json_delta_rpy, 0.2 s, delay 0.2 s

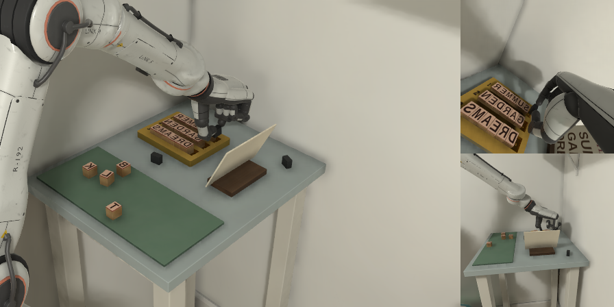R 762 31 44, 18 -1 -98, 98 -12 17, 7, tips 25 47 155, 25 85 157, 9 64 89, -15 61 80, -31 59 73. Camera -270 -539 769, 74 38 -55, 49 -87 6

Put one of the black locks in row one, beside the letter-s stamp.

{"arm": {"position": {"x": -0.1, "y": 0.4, "z": -2.4}, "grip": 0.00}}
